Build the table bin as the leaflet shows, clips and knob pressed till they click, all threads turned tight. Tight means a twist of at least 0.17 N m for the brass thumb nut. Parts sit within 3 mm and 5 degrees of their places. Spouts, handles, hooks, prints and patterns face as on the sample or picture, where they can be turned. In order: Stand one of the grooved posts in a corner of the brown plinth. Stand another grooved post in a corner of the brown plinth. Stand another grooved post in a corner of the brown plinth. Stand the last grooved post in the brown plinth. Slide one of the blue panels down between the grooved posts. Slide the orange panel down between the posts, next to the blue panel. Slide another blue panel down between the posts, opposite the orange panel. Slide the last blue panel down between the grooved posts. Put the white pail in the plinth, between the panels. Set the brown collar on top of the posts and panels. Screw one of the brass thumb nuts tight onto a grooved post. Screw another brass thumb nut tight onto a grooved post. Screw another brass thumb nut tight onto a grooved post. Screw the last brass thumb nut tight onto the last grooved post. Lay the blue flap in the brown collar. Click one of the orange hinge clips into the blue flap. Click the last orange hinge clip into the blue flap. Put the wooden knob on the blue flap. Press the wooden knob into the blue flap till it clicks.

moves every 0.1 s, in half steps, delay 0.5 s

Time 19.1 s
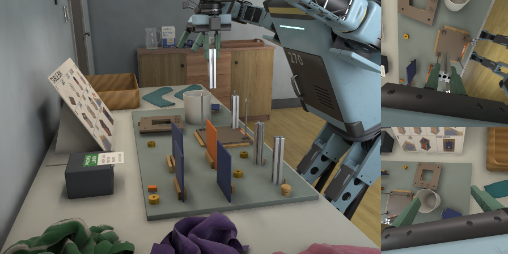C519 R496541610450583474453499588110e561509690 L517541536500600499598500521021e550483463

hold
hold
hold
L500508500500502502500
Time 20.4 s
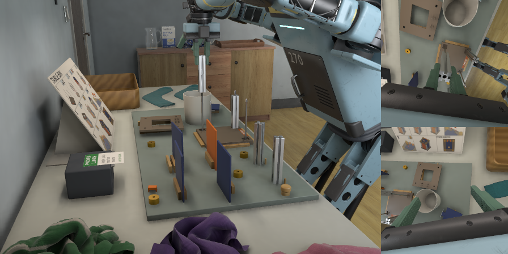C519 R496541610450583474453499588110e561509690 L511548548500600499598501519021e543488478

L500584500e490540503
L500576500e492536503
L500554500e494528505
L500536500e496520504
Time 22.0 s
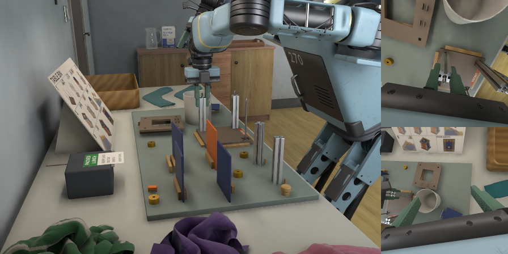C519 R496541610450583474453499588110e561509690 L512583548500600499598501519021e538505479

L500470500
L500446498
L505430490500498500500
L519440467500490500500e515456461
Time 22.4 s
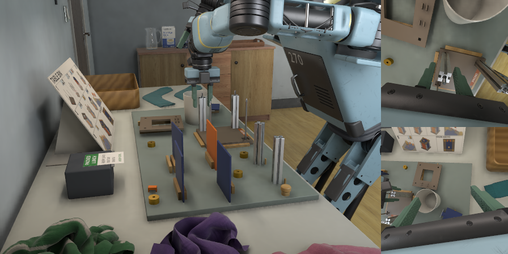C519 R496541610450583474453499588110e561509690 L512583548500600499598500519039e538505479

L535462443500480500504e523462438
L545482417500472500500e529474420
L552496404500468500500e538478407
L557502396500466498500e546484401
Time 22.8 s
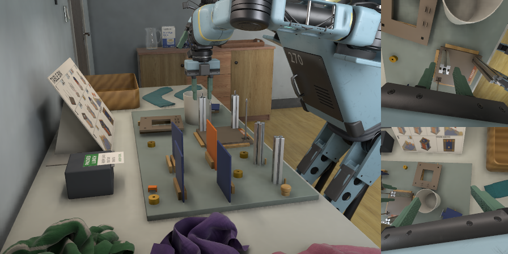C519 R496541610450583474453499588110e561509690 L512575548499600500598501519039e539502478

L557500396500466498500e554488400
L557502396500466498500e562494403
L557502396500466498500
L557502396500464498500
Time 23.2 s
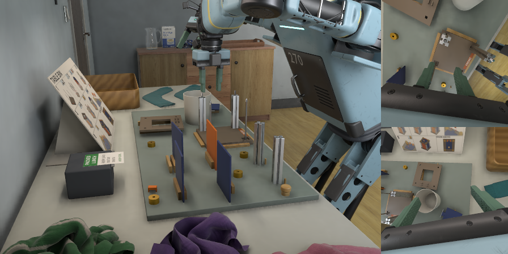C519 R496541610450583474453499588110e561510690 L520567534499600499594501535043e544494466

L557500396498466500500
L552504404498468498500e589510423
L545502419500472498500
L531502442500480500500
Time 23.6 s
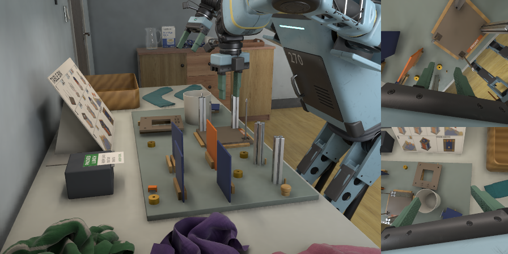C519 R496541610450583474453499588110e561509690 L533568511499600500582500557043e556491444

L519502463498488500500
L507500485
L502500496
hold
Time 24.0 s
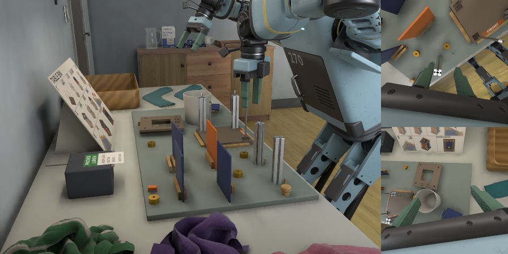C519 R496541610450583474453499588110e561509690 L545568490500600500565500576043e576494425

hold
L500512500
L500528500500500498500
L500546502
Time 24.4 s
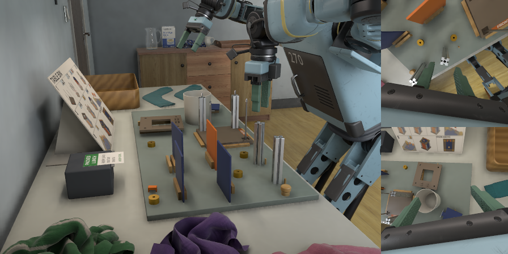C519 R496541610450583474453499588110e561509690 L549568484500600500559500581043e586496418

L500558502
L500558500e484518505
L500550500e488514501
L500534500
L502518500
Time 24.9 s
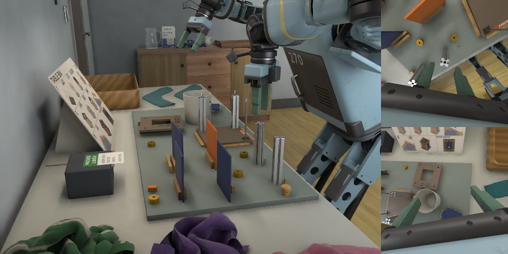C519 R496541610450583474453499588110e561509690 L549571484500600500559500581043e585498418

L500506500
hold
hold
L500500500500500500470
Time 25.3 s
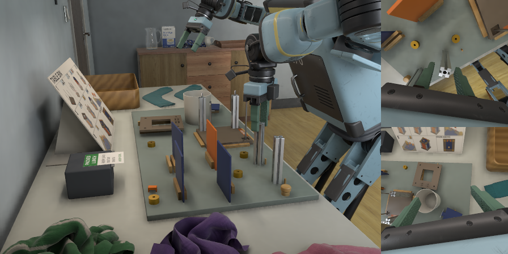C519 R496541610450583474453499588110e561509690 L549583484501600500559500581043e581502419

hold
hold
hold
hold
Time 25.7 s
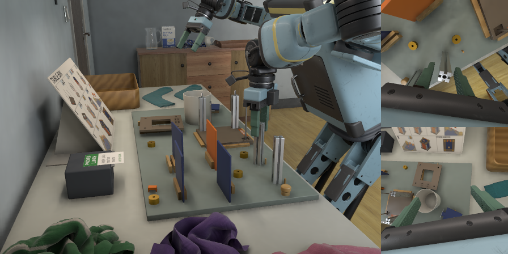C519 R496541610450583474453499588110e561510690 L549585484501600500559500581043e581503419

hold
L500486500
L500468502
L499442510500494500500
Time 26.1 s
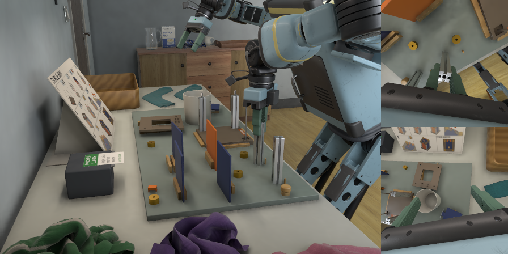C519 R496541610450583474453499588110e561510690 L549585484501600500559500581021e581503419

L498420524500484500500
L498412552500470500500e475442532
L496414576500456500500e456430553
L495416586500448500500e450430566
L495418588500448500500e458430569
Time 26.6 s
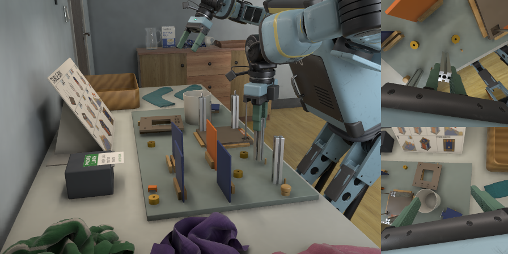C519 R496541610450583474453499588110e561510690 L549581484501600500559500581021e581502419

L495418588502448500500e466430573
L497424586502448500500
L495446582500452500500e464464569
L496472574500462500500e461486561
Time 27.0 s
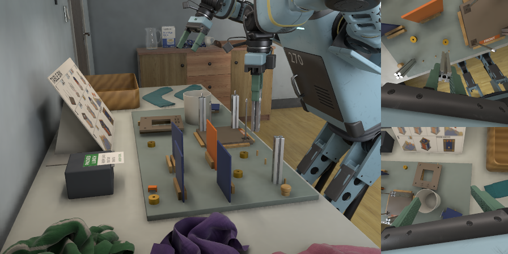C519 R496541610450583474453499588110e561509690 L548562497500600499536501593021e577490426

L498494550502476500500
L498506524502488500500
L500508506
hold
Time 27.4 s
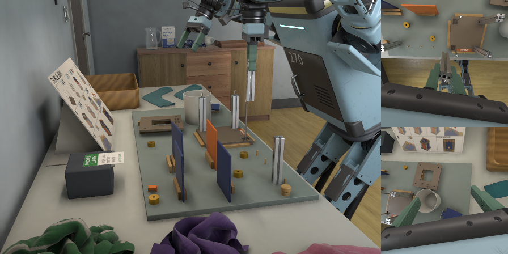C519 R496541610450583474453499588110e561509690 L547545515500600499497501600021e568475441

hold
hold
L500510500
L500518500
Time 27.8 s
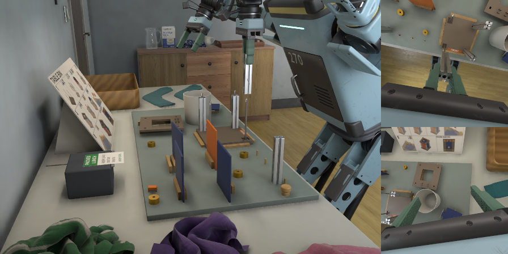C519 R496541610450583474453499588110e561509690 L546544525501600499481501598021e562473451

L500522500
L498524500498498500500
L500536498
L500550500500500500500
L500574500e477528508
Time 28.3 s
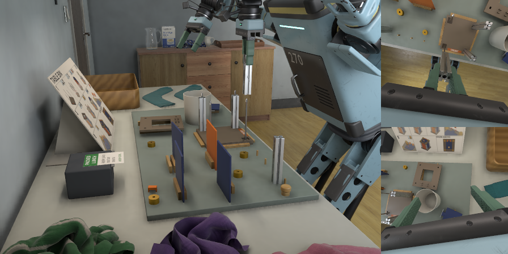C519 R496541610450583474453499588110e561509690 L546545525500600500481501598021e562474451

L500592500e471536514
L500598500e466546517
L500592500e469548515
L500572500e477536514
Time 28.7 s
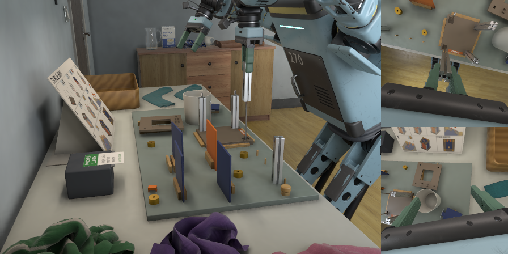C519 R496541610450583474453499588110e561509690 L546551525501600499481501598021e559476452

L500548500
L500530500
L500520500
L500510500
